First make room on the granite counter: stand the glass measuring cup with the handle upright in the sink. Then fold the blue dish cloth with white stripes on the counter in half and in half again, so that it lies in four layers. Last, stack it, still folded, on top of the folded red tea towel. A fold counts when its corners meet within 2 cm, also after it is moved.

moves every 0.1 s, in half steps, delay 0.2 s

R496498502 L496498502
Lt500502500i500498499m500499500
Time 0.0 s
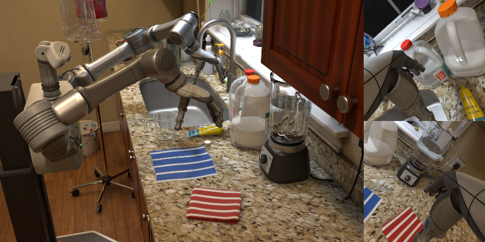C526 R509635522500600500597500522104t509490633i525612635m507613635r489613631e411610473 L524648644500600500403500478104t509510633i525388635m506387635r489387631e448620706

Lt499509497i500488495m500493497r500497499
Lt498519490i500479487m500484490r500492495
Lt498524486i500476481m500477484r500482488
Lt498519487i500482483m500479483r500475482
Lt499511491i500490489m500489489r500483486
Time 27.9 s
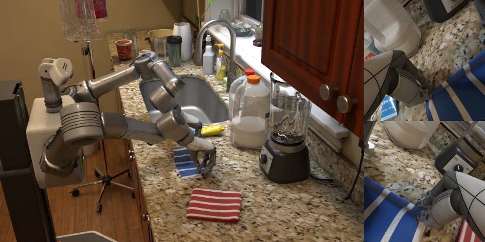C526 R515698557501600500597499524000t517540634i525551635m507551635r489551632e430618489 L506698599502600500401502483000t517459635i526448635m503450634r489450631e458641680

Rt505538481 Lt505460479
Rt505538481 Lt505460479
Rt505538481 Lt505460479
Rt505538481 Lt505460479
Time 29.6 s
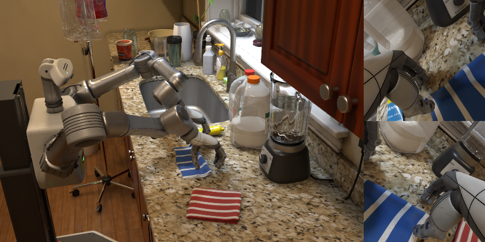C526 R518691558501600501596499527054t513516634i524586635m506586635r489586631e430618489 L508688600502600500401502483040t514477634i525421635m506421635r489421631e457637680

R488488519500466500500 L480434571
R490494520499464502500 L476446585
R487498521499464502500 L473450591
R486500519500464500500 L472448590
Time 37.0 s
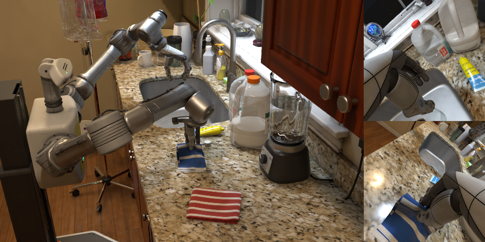C526 R505682575500600502485498599000t517541634i525558636m506557635r489552632e445627493 L492649659502600500401502483040t514477634i525421635m506421635r489421631e425626726

R512462428
R511468436
R507478453
R502488480
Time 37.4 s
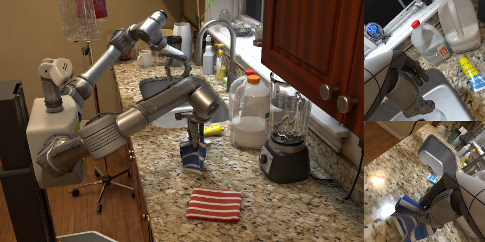C526 R508673559500600502485498599001t517541635i525558636m506557635r489552632e442628489 L492649659502600500401502483040t514477634i525421635m506421635r489421631e425626726

hold
hold
hold
hold
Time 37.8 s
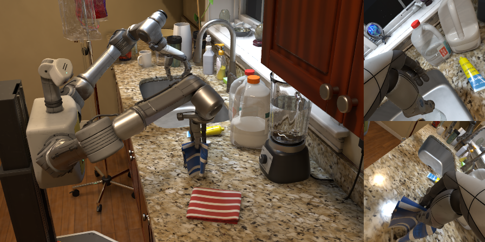C526 R509671555499600502485498599001t517541635i525558636m506557635r489552632e441629488 L492649659502600500401502483040t514477634i525421635m506421635r489421631e425626726

hold
hold
hold
hold
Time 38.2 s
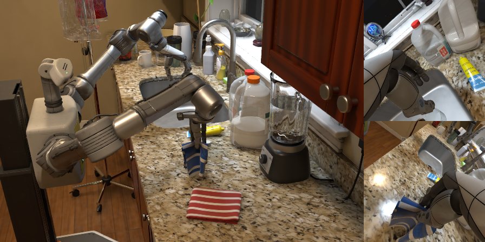C526 R509671555499600501485498599001t517541635i525558636m506557635r489552632e441628488 L492649659502600500401502483040t514477634i525421635m506421635r489421631e425626726

hold
hold
hold
hold
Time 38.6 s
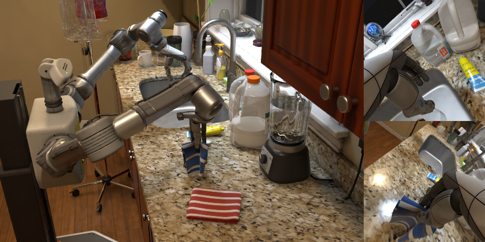C526 R509671555499600501485498599001t517541635i525558636m506557635r489552632e442628488 L492649659502600500401502483040t514477634i525421635m506421635r489421631e425626726

hold
hold
hold
hold
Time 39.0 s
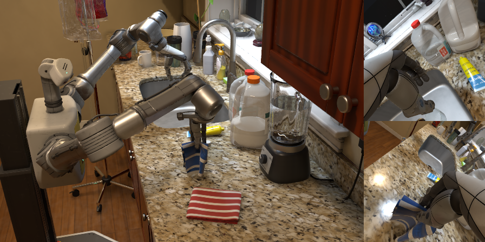C526 R509671555499600501485498599001t517541635i525558636m506557635r489552632e442628488 L492649659502600500401502483040t514477634i525421635m506421635r489421631e425626726

hold
hold
hold
hold
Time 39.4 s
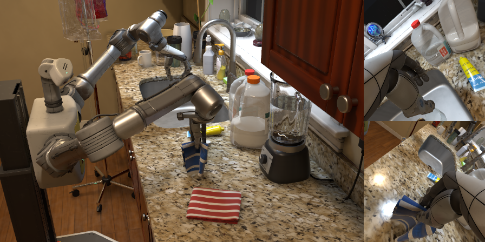C526 R509671555499600501485498599001t517541635i525558636m506557635r489552632e442628488 L492649659502600500401502483040t514477634i525421635m506421635r489421631e425626726

R471498493
R448500489
R446506501 L494498500
R459514520
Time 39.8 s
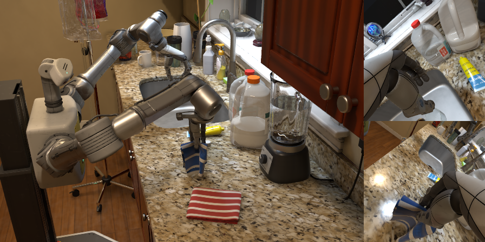C526 R506671554500600501485499599001t517541635i525558636m506557635r489552632e438630484 L492649659502600500401502483040t514477634i525421635m506421635r489421631e425626726

R478526540
R493532550
R496536553
R492534552
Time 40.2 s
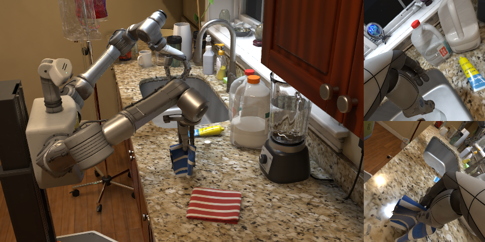C526 R499676559500600501485499599001t517541635i525558636m506557635r489552632e437629484 L492649659502600500401502483040t514477634i525421635m506421635r489421631e425627726

R488526556
R485520559
R486520562
R486522562
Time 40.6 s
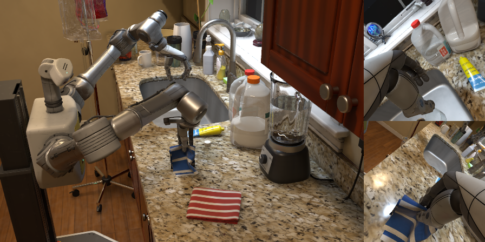C526 R497683571499600501485499599001t517541635i525558636m506557635r489552632e441627489 L492649659502600500401502483040t514477634i525421635m506421635r489421631e425626726

R485524559
R484528558
R486530555
R486534552
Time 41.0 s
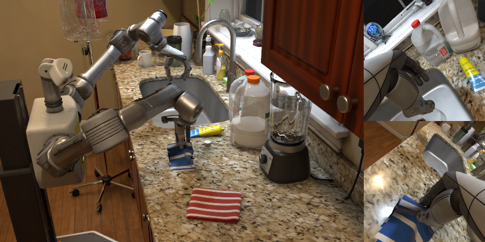C526 R495688584499600501485499599001t517541635i525558636m506557635r489552632e446625496 L492649659502600500401502483040t514477634i525421635m506421635r489421631e425626726

R487534548
R489530543
R493516526
R495504509
